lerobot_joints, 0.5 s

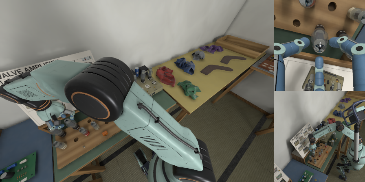R joints -44 32 72 -8 69 -30, 416 397 147, -1 -1 -100, 24 97 -1, 43, tips 0 -29 147, 25 15 147, -26 15 147. Torso joints 184. Base. Camera 43 170 629, 55 -34 -77, -52 -85 0
{"j1.pos": -43.7, "j2.pos": 32.3, "j3.pos": 71.6, "j4.pos": -7.9, "j5.pos": 69.1, "j6.pos": -30.1, "grip.pos": 30, "thumb_x.pos": 0.0, "thumb_y.pos": -29.2, "thumb_z.pos": 146.5, "index_x.pos": 25.1, "index_y.pos": 14.6, "index_z.pos": 147.0, "middle_x.pos": -25.7, "middle_y.pos": 14.7, "middle_z.pos": 146.9, "t1.pos": 184.4, "forward.pos": 0.0, "left.pos": 0.0, "turn_left.pos": 0.0}

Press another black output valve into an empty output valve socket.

{"j1.pos": -43.5, "j2.pos": 33.0, "j3.pos": 73.1, "j4.pos": -8.0, "j5.pos": 66.7, "j6.pos": -29.8, "grip.pos": 10, "thumb_x.pos": 0.0, "thumb_y.pos": -19.9, "thumb_z.pos": 146.5, "index_x.pos": 16.2, "index_y.pos": 9.3, "index_z.pos": 147.0, "middle_x.pos": -16.8, "middle_y.pos": 9.5, "middle_z.pos": 146.9, "t1.pos": 184.5, "forward.pos": -0.1, "left.pos": 0.2, "turn_left.pos": 0.0}
